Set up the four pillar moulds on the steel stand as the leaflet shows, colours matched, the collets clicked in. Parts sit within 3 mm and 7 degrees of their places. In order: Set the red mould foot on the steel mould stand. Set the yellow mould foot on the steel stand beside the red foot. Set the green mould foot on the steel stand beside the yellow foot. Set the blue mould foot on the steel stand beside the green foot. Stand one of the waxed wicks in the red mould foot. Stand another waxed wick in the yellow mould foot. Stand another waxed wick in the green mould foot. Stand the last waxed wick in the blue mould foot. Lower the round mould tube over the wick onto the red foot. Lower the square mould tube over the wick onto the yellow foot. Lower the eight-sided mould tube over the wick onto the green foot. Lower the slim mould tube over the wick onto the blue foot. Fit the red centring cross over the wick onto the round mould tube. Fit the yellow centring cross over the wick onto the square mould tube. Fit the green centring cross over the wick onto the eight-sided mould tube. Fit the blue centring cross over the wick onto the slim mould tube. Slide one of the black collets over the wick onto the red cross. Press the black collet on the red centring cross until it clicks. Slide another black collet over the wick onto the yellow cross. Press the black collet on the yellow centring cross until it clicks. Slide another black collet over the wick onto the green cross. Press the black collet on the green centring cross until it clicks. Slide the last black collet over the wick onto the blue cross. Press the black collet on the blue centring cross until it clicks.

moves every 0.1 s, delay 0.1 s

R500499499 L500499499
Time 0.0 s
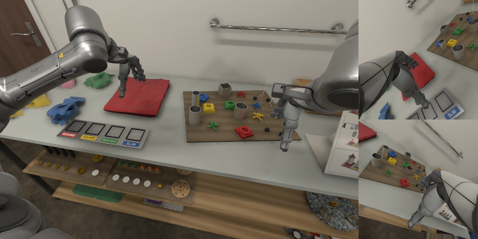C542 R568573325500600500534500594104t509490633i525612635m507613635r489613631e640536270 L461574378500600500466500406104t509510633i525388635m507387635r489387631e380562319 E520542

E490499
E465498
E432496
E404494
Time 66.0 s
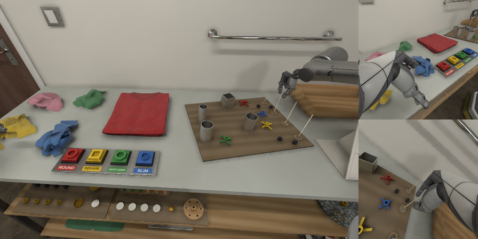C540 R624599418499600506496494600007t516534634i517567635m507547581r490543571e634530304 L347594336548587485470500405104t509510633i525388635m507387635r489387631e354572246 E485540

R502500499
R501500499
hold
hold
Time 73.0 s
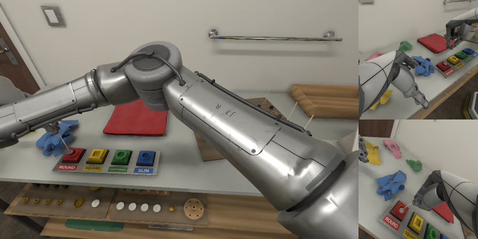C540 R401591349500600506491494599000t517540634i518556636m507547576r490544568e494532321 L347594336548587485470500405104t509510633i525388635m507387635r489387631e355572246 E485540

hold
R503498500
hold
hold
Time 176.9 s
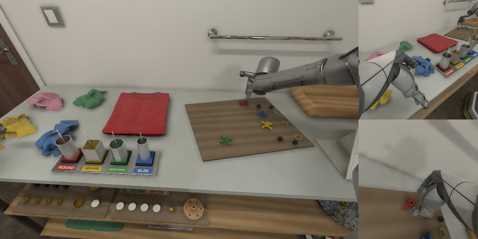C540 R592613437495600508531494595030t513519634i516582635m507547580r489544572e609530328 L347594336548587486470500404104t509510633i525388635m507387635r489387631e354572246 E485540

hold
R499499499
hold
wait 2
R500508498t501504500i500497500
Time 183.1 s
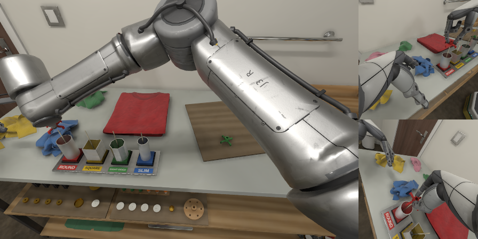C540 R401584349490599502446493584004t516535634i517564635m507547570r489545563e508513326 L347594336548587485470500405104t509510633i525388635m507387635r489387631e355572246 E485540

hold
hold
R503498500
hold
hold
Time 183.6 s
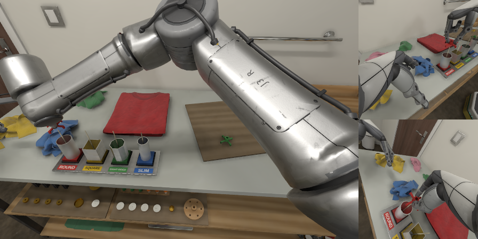C540 R401584349490599502446493584004t516535634i517564635m507547570r489545563e509513327 L347594336548587485470500405104t509510633i525388635m507387635r489387631e355572246 E485540

hold
R502506498500499500500
R502513498e496507500
R501521498500498500500
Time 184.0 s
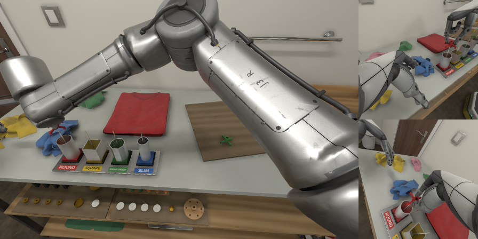C540 R401586349490599502445493583004t516535634i517564635m507547570r489545563e509514327 L347594336548587486470500405104t509510633i525388635m507387635r489387631e355572246 E485540

R501525499500497500500
R501525499
R501521500500498500500
R501514499
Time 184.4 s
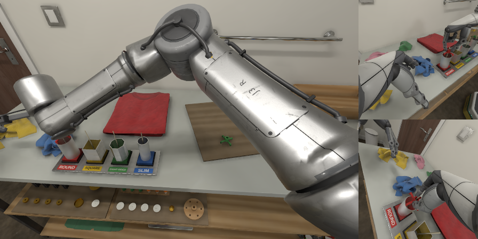C540 R401596349490600501443494582004t516535634i517564635m507547570r489545563e508520328 L347594336548587485470500404104t509510633i525388635m507387635r489387631e355572246 E485540

R502509499
hold
hold
R501499499
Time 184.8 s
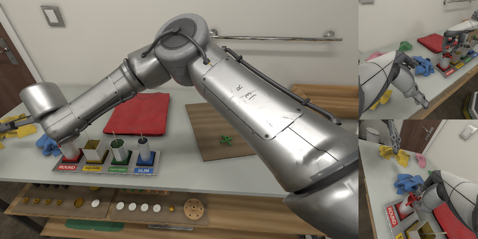C540 R401600349490600501442493581004t516535634i517564635m507547570r489545563e507523329 L347594336548587486470500405104t509510633i525388635m507387635r489387631e355572246 E485540

hold
Rt501506499i501495499m500501499r500501499
Rt500502500i500498500m500500499r500501500
Rt500499500i500500499m500499500r500499500
Ri500500499m500499501r500499501
Rt500499500i500501500
Rt500499500i500501500
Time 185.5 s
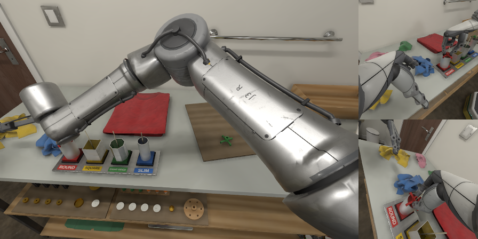C540 R401600349490600501442493581006t516534634i517565635m507547570r489545563e507523329 L347594336548587485470500405104t509510633i525388635m507387635r489387631e355572246 E485540

Rt499497500i499503500
Rt499494500i499507500m500500502r500500502
Rt498491500i499511500r500499505
Rt498490500i500512500m500498504r500499506
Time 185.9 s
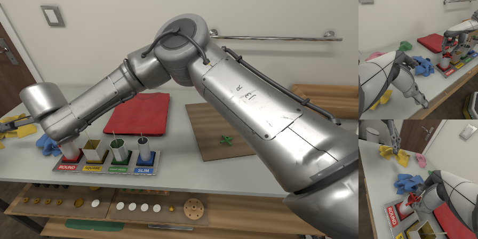C540 R401600349490600501442493581011t515530634i516568635m507547571r489545563e507523329 L347594336548587485470500405104t509510633i525388635m507387635r489387631e355572246 E485540

Rt498491500i500510500m500498504r500499505
Rm500501507r500500503
Ri500503500r500500502
hold
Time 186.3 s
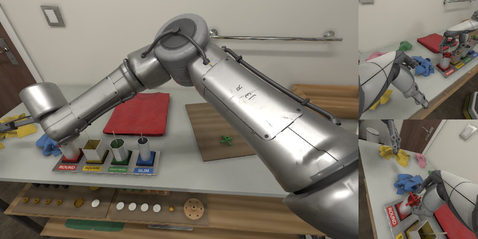C540 R401600349490600501442493581028t513520634i516581635m507545577r489543570e507523329 L347594336548587485470500405104t509510633i525388635m507387635r489387631e355572246 E485540

hold
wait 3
R502498500
R502491500
R502482499e500490497
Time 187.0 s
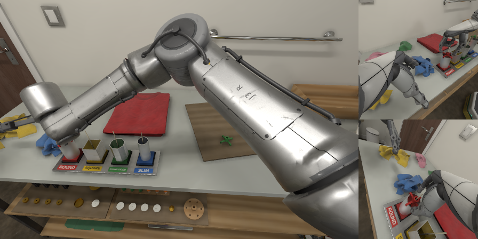C540 R401600349490600501442494581030t513519634i516582635m507547580r489544571e507523329 L347594336548587485470500405104t509510633i525388635m507387635r489387631e355572246 E485540

R503473499e502484496
R506468500e505480496
R516470502500501500500
R529475505500502500500
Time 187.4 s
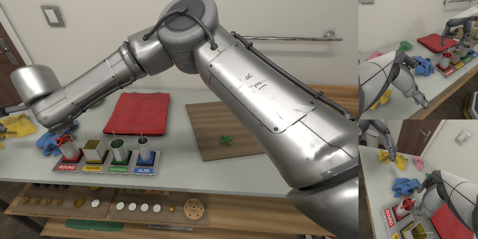C540 R403588349490599501442493581030t513519634i516582635m507547580r489544571e510516328 L347594336548587485470500405104t509510633i525388635m507387635r489387631e355572246 E485540

R542484508500504500500
R551491510500505500500e539486512
R555498510500506500500e541489511
R555502510499507500500e541494511
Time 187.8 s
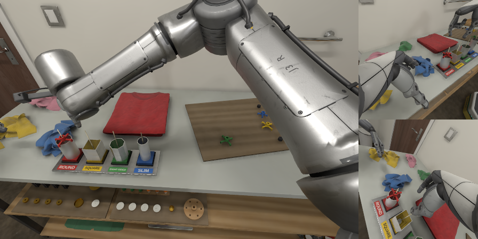C540 R421582353489599503447492585030t513519634i516582635m507547580r489544571e524508332 L347594336548587485470500405104t509510633i525388635m507387635r489387631e355572246 E485540

R555506511499507499500e541498510
R556507511499508499500e540499508
R555509510500508499500e540502507
R555509511500508499500e539503505
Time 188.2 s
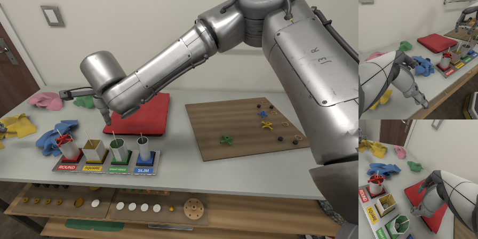C540 R444585358489599503457493590030t513519634i516582635m507547580r489544571e543506336 L347594336548587485470500404104t509510633i525388635m507387635r489387631e355572246 E485540

R555510510499509499500e539503503
R555510510499510499500e539504502
R555509510500510499500e539505500
R555509511500510499500e539506498
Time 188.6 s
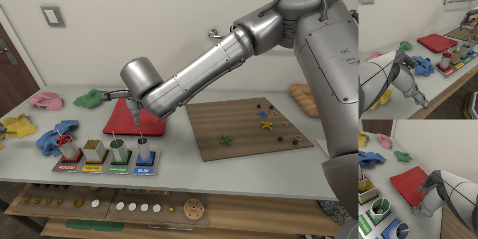C540 R466589363490599504470493595030t513519634i516582635m507547580r489544571e561507338 L347594336548587486470500405104t509510633i525388635m507387635r489387631e354572246 E485540

R554509511500510500500e538506496
R554510511500510500500e538506495
R554510510499510499500e538507493
R554509510499510499500e537507491
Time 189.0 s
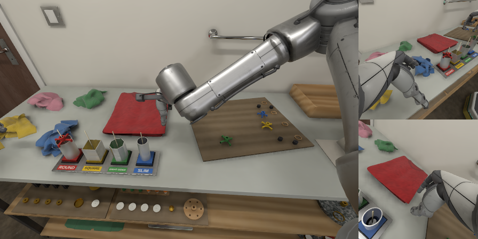C540 R489593368491599506484493598030t513519634i516582635m507547580r489544571e579509336 L347594336548587486470500405104t509510633i525388635m507387635r489387631e354572246 E485540

R554509510500511499500e537506489
R554508510500511499500e535507488
R554508510500510500500e534509486
R554509511500510500500e534508484
